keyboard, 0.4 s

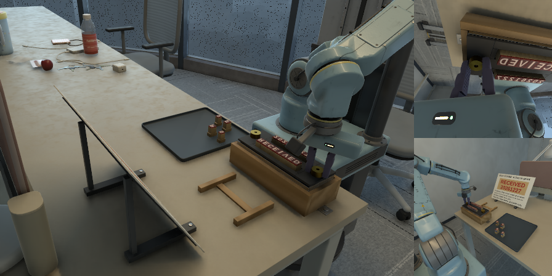R 234 378 571, 1 100 1, -85 1 53, 23. Camera 1211, 2 49 87, 100 -5 0

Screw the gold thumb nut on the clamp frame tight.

> d7 f1 w5 e41 j1 x4
